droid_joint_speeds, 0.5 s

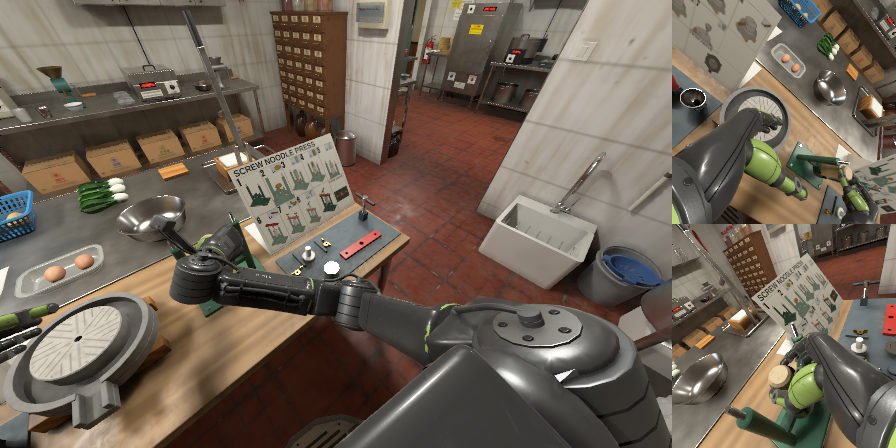R joints 44 0 -54 93 -23 -95 132, 593 17 186, 75 36 -56, 42 -91 -2, 24, tips 15 18 124, 16 68 125, 7 44 63, -10 42 56, -22 41 51. L joints 21 55 0 129 59 -84 118, 470 259 269, 44 -77 -46, -57 -64 51, 96, tips 15 12 123, 21 -106 124, 4 -106 125, -13 -107 122, -28 -104 102. Torso joints 440. Base. Camera 93 -41 607, 62 -39 -68, -53 -85 0

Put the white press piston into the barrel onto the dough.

[-0.10, 0.13, -0.03, 0.49, -0.03, -0.30, -0.09, 0.66, 0.000, -0.006, 0.000, -0.002, 0.017, 0.000, 0.000, -0.002, 0.019, 0.001, -0.004, 0.012, 0.001, -0.004, 0.015, 0.00, 0.00, 0.00, 0.00, 0.00, 0.00, 0.00, 0.00, 0.000, 0.000, 0.000, 0.000, 0.000, 0.000, 0.000, 0.000, 0.000, 0.000, 0.000, 0.000, 0.000, 0.000, 0.000, -0.001, 0.000, 0.000, 0.000]
